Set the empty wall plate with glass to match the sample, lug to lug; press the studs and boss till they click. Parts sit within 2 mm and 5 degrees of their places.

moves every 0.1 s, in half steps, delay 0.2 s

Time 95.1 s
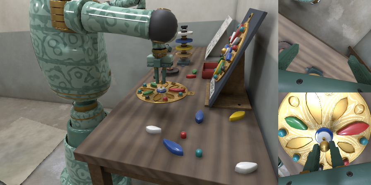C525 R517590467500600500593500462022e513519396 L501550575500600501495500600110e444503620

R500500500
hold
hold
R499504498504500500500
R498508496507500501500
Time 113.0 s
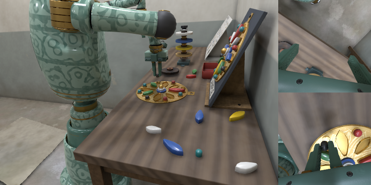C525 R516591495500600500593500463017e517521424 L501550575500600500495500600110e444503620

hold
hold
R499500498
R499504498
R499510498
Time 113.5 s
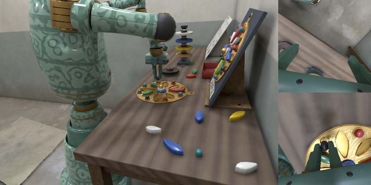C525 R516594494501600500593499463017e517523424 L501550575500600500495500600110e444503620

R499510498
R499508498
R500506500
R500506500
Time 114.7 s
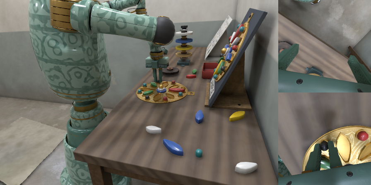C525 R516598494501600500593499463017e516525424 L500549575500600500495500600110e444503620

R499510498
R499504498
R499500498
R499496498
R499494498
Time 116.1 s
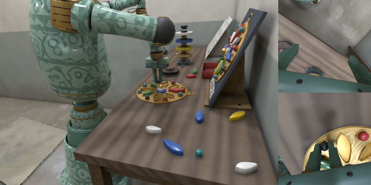C525 R516599494501600500593500463017e516526424 L501550575500600500495500600110e444503620

hold
R499500498500500500510
R499500498500500500509
R500498500
R500480500
R500458496
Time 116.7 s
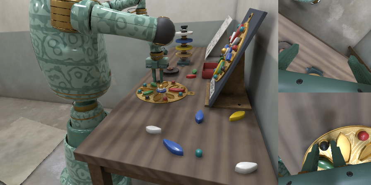C525 R516599494501600500593500463026e516526423 L501550575500600500495500600110e444503620

R507452472
R515456442
R523470414
R530486395498498501520
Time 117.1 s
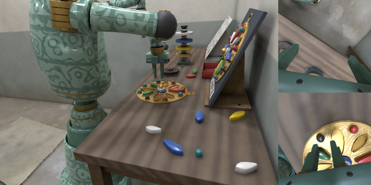C525 R518590490501600500593499463026e518521420 L501550575500600500495500600110e444503620

R533496387
R534500384499498503500
R533500383
R533500383500498500500
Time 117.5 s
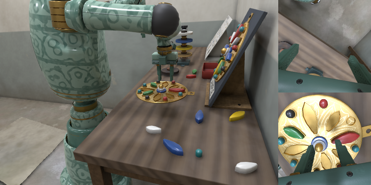C525 R525587467501600500593499464046e515515400 L501550575500600500495500600110e444503620

R534500384
R533500383
R533498383498498501500
R532498385
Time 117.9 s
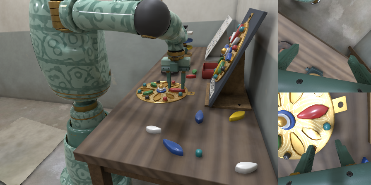C525 R533588441500600501594500465046e506512379 L501550575500600500495500600110e444503620

R532500390
R530502395
R526506410500498500500
R520512426
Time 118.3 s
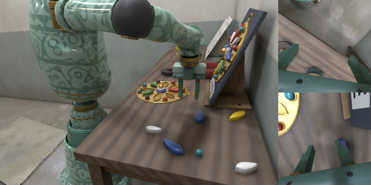C525 R540588416500600500594500466046e495510366 L501550575500600500495500600110e444503620

R514518449
R509522472497500499500
R504516485
hold
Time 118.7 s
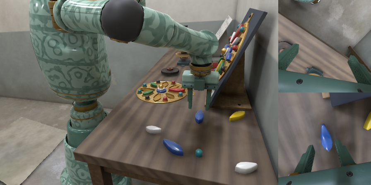C525 R545591402500600501594500467046e490511361 L501550575500600500495500600110e444503620

hold
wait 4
R499498503
hold
hold
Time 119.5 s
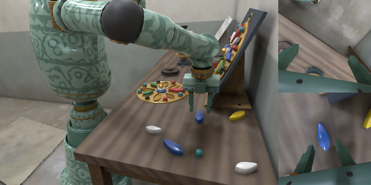C525 R545592401500600500594500467046e490511361 L501550575500600500495500600110e444503620

R498512501
R497524499
R499526498
R500522500
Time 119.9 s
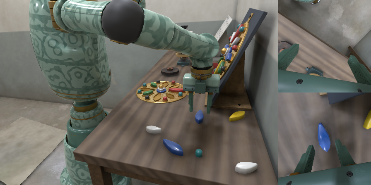C525 R545593401500600500594500467046e491512361 L501550575500600500495500600110e444503620

R498518501
R498510501500502500476
R500504500
hold
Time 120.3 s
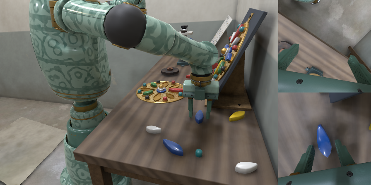C525 R545599401500600500594500467046e491514362 L501550575500600500495500600110e444503620

hold
R498496501
R498478501
R494458507
R479446530
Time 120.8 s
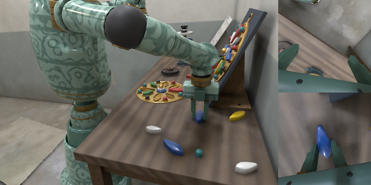C525 R545599401500600500594500466028e491514362 L501550575500600500495500600110e444503620

R461446554
R446462577500498500500
R434482595
R430494604
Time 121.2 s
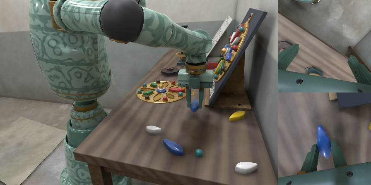C525 R540589407501600500594499466028e490510361 L501550575500600500495500600110e444503620

R428498605
R428502600
R434506593e545512549
R445514579
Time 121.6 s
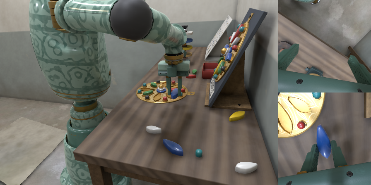C525 R525586429501600499594499467028e496511366 L501550575500600500495500600110e444503620

R458522562503498501500
R473530537
R486530518
R494518505500500500500
